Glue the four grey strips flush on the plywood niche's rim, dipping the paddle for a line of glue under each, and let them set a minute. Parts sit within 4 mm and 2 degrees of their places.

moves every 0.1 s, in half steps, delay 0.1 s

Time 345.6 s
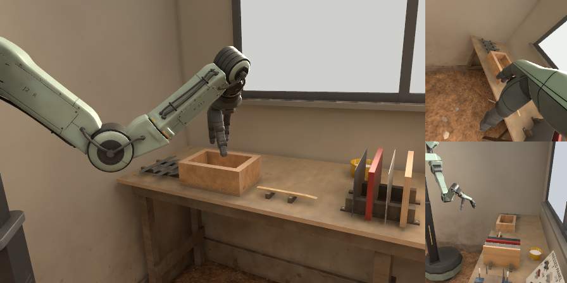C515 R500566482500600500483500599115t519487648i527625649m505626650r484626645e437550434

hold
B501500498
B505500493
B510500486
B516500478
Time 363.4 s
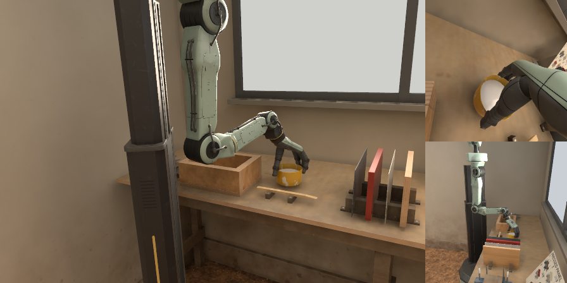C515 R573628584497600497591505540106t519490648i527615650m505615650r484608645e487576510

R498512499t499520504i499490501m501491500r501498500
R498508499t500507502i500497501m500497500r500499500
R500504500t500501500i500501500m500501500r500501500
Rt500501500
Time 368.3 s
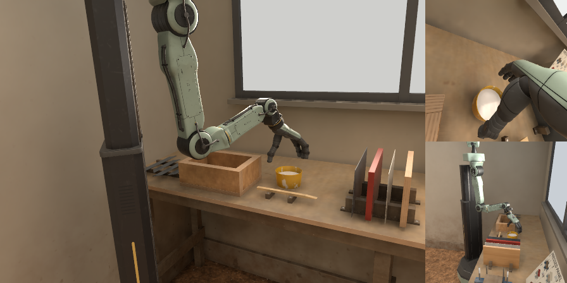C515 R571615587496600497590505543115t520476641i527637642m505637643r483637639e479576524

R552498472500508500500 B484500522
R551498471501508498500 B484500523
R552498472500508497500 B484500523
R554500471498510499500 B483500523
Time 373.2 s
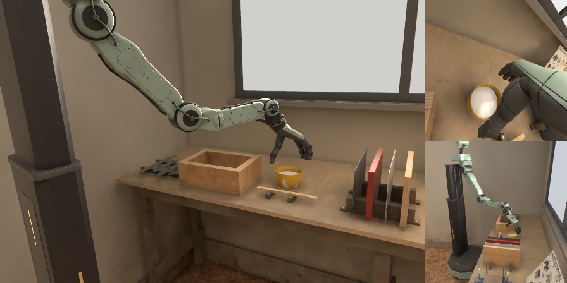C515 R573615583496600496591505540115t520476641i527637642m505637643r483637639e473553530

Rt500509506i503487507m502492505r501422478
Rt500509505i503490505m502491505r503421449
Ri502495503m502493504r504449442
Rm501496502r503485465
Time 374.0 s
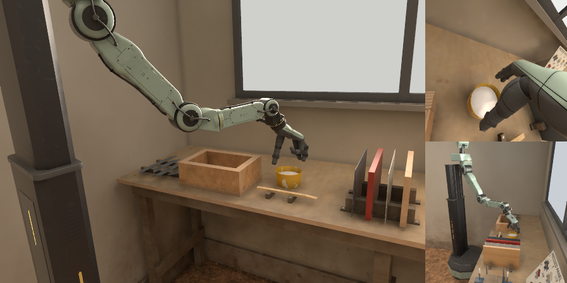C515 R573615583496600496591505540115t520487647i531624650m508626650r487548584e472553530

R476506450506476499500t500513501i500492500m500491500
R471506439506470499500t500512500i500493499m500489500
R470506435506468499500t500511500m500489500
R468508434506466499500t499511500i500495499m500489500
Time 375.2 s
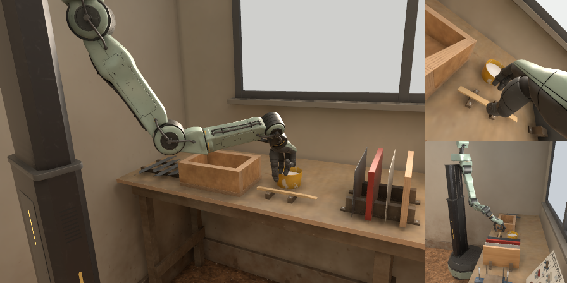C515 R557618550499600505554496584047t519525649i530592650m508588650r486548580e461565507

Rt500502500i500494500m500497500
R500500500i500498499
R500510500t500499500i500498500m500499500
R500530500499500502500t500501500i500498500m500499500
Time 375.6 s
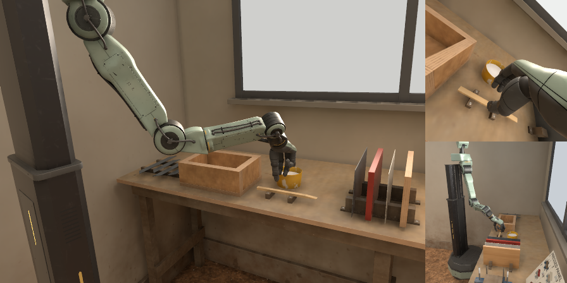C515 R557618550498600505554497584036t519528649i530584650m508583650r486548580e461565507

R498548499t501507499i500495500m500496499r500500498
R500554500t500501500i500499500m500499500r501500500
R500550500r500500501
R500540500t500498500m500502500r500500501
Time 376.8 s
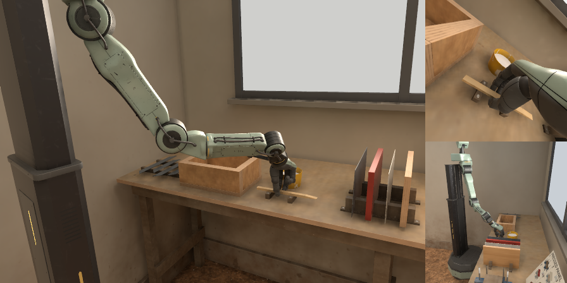C515 R557635550498600504554498584017t520537649i530572650m508573650r487548580e462564508

Rt500499500m500495500
Rt500504499i500497499m500499499
Rt501515495i499493497m500495497r500500497
R500492500t503527491i498490495m499491495r500500496
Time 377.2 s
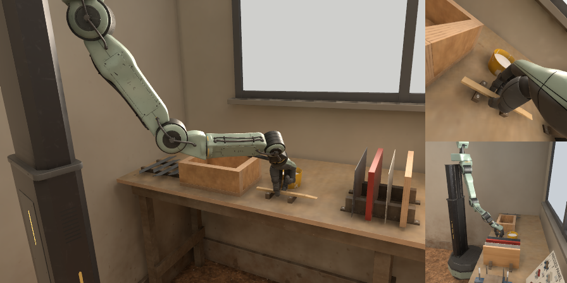C515 R557635550498600504554497584013t520536649i531568651m508570650r487548580e462564508

R500466500t503529489i497487494m499488494
R499440504r500500496
R499424512503502502500t503526490i497486495m499487494
R501422524508506509500r500500497
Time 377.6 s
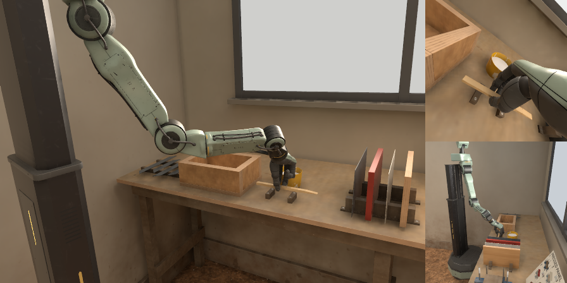C515 R557628551498600504555497584010t519540648i530569650m508570649r487549576e461564508

R502430542513512516500r500501497
R504438559518514519500
R505448565522516520500i498485494r500501497
R506456563524516521500
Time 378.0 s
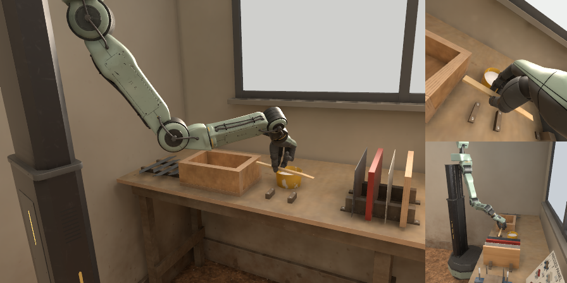C515 R557612560489598515561495579010t520540648i530569650m507570649r487549572e464563510

R507460559524516521500r500501497
R509460556522518520500
R511460554522518520500
R512460553522516520500r500501499
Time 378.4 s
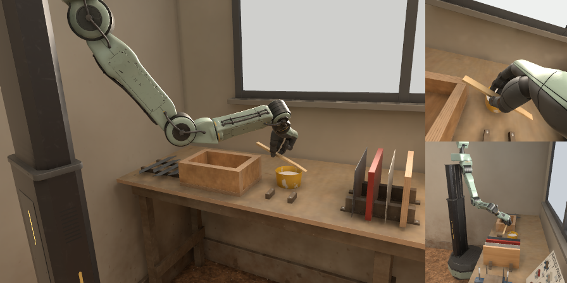C515 R558602574477591533572493569010t520540648i531569650m507570649r486550569e469559513

R512464550522516520500
R513466548522518520500
R512468546522518520500
R514468544522518520500
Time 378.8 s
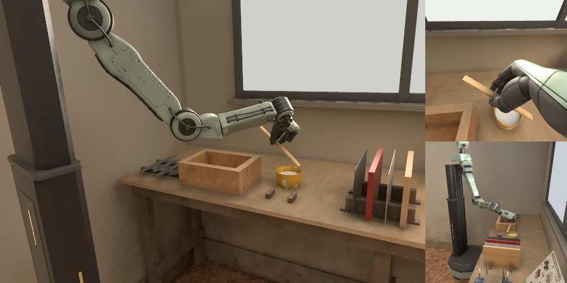C515 R561593587468579552581495558010t520540648i531569650m507570649r486551568e473556516

R516470541522516520500
R514478534519514518500
R508494522513510513500
R504504511508506506500
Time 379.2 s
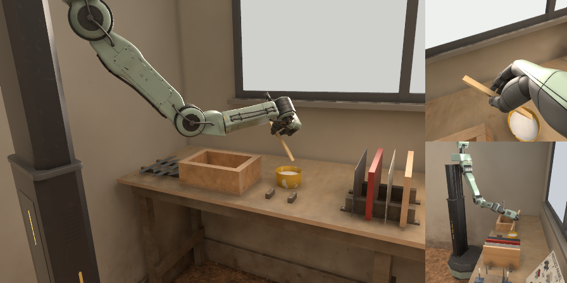C515 R564587596464565567588500547010t520540648i531569650m507570649r486551568e476553518

R502504504
hold
R500500500
hold
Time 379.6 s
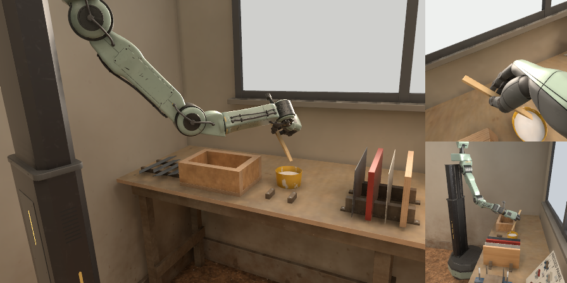C515 R564587598464561571589501545010t520540648i531569650m507570649r486551568e476553518

R498510499
R496536499500496500500
R494558498500490500500
R495566496500490500500
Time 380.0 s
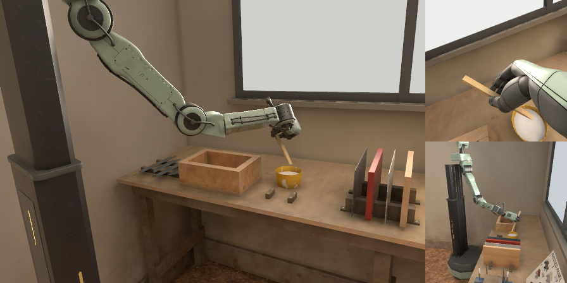C515 R563592598462561570588501547010t520540648i531569650m507570649r486551568e477553518

R497564498500494500500
R498554499
R498538499
R498518499
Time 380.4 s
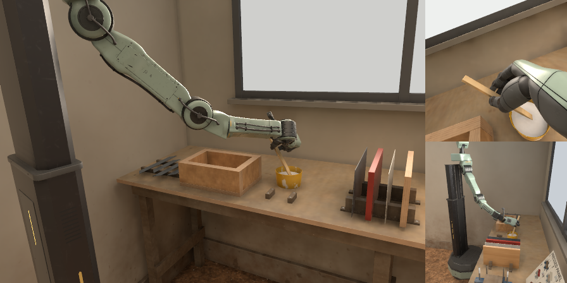C515 R563605597459561568586501551010t520540648i531569650m507570649r486551568e482548519

R500492500498500499500
R502462501
R499438502
R497424500
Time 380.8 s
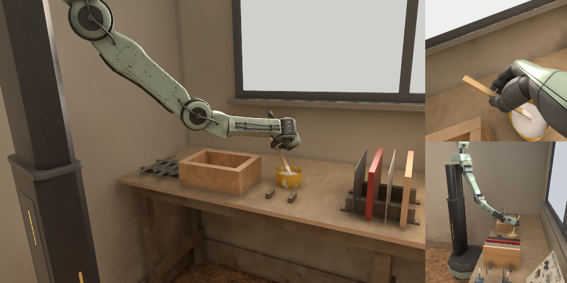C515 R563601597460561568586500551010t520540648i531569650m507570649r486551568e481549519

R496418502
R489422504
R475434509500504503500
R453456514500508503500
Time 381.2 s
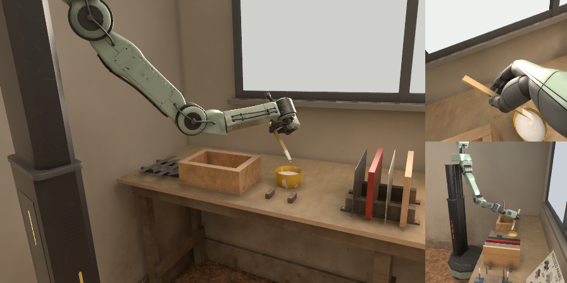C515 R561584598460562568587501550010t520540648i531569650m507570649r486551568e477553518

R432476518500512500500
R420488521501514498500
R415496524503516500500
R411500526502518501500
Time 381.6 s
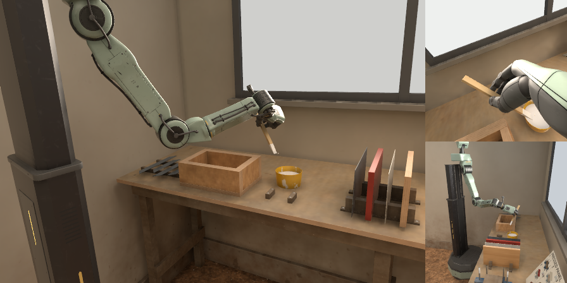C515 R546579602468562572591500540010t520540648i531569650m507570649r486551568e462563517

R408502527502518501500
R405500527502516501500
R403500526502516501500
R405500524500518500500
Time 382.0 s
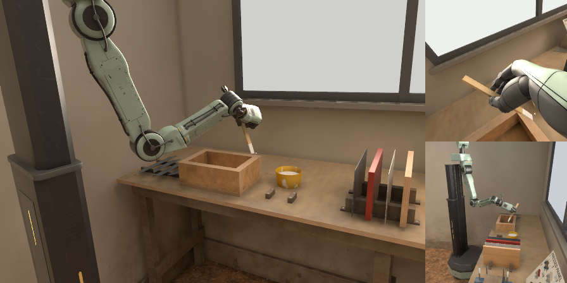C515 R526579608478561576596501527010t520540648i531569650m507570649r486551568e441572515

R405500524500518500500
R406500525502518501500
R407500524502518501500
R409500522500518500500
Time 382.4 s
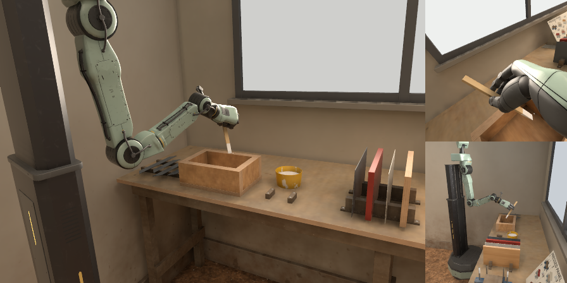C515 R505579614490561578599501512010t520540648i531569650m507570649r486551568e423575508

R410502523500516500500
R414502522500516503500
R418500520500516503500
R420498518500516500500
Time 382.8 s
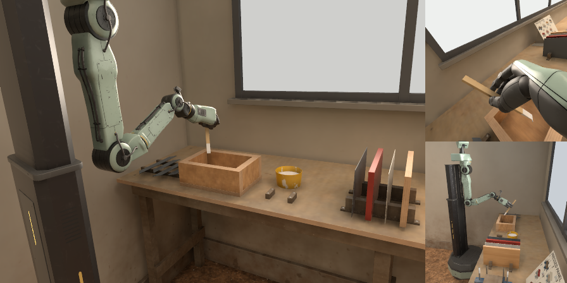C515 R486579618501561579600501498010t520540648i531569650m507570649r486551568e415576502

R420500518500516500500t503526491i497484494
R425502517502514501500
R440510514502510501500
R461520510499506502500
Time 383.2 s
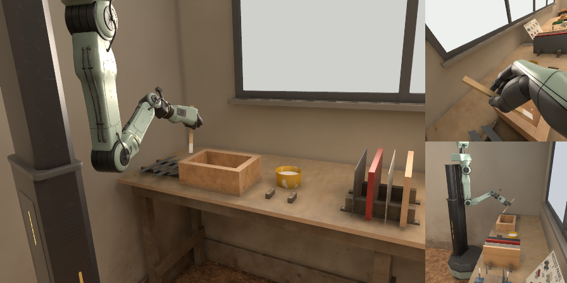C515 R469579622511561579599500486010t519540648i531568650m507570649r486551568e414576500

R483530505
R496534502
R502532501
R505524509500500500500
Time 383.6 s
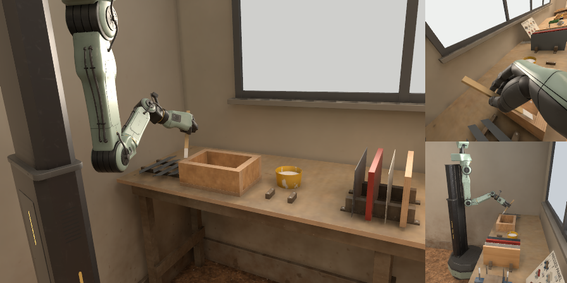C515 R465585623512561578599501484010t519540648i531568650m507569649r486551568e414576499

R516512525
R525502540
R528500548
R530500549
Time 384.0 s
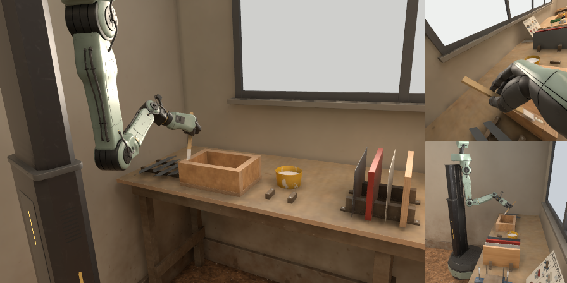C515 R469588630512561578599501484010t519540648i531568650m507569649r486551568e415576504

R530500549
R530498549
R530498546
R528500548
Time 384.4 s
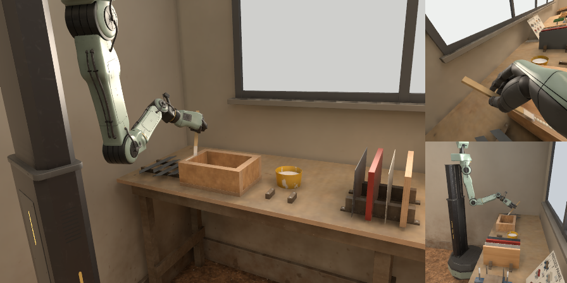C515 R476588641512561578599501484010t519540648i531568650m507569649r486551568e418575516

R530500549
R530498546
R526498541
R519490530
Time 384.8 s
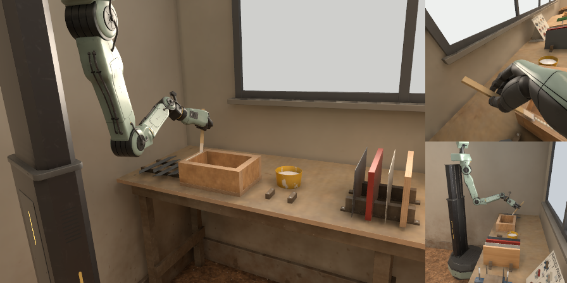C515 R483588652512562578599501484010t519540648i531568650m507569649r486551568e422572527

R509472515
R507458501
R517460488500496500500
R534470476500492500500
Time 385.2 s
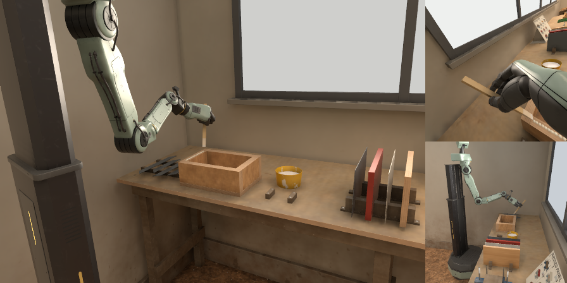C515 R485581654512561578599501485010t519540648i531568650m507569649r486551568e423571532

R555486462500486500500t503527490m500489495
R573496453500482500500
R581498446503480500500
R580498444503480500500
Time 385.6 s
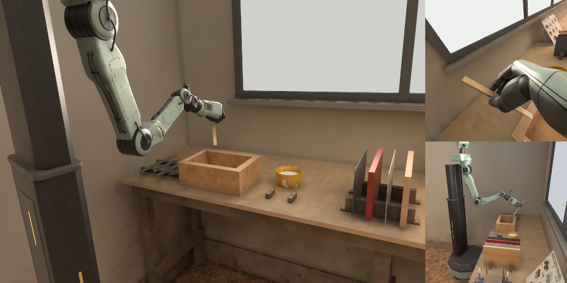C515 R498578646502562579600501496010t519540648i531568650m508570650r486551568e427572527

R580500444500480500500
R580500444500480500500
R580500444500480500500
R580500444500480500500
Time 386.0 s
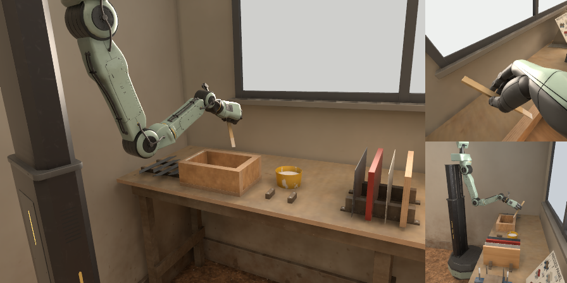C515 R516578633489561579599501512010t519540648i531568650m508570650r486551568e434572522

R582498445498482499500
R581498442498482499500
R581498442500480500500
R581500442500480500500
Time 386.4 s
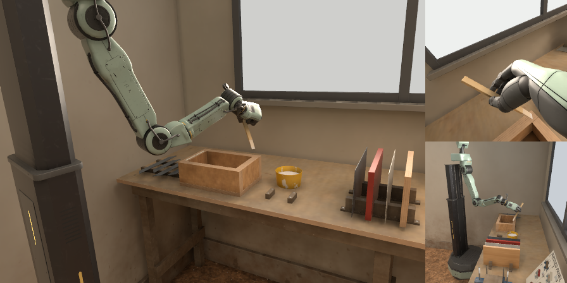C515 R533578620478561576596501527010t519540648i531568650m508570650r486551568e445569521

R581500442500480500500
R580498441500480500500
R581498439498480499500
R575504444498482499500
